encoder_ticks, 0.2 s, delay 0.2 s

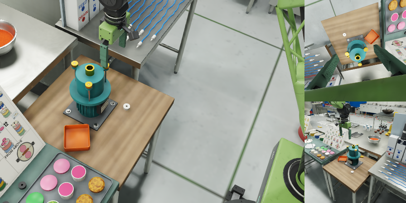R joints -1 29 101 1 50 0, 816 13 400, 0 1 -100, 0 100 1, 104. Torso joints 681. Base. Camera 417 723 1190, 19 -59 -78, -88 -45 12
2038,2378,3198,2054,2619,2053,104,681,0,0,2048

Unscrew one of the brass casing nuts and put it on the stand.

2044,2380,3195,2051,2619,2050,104,681,0,0,2048
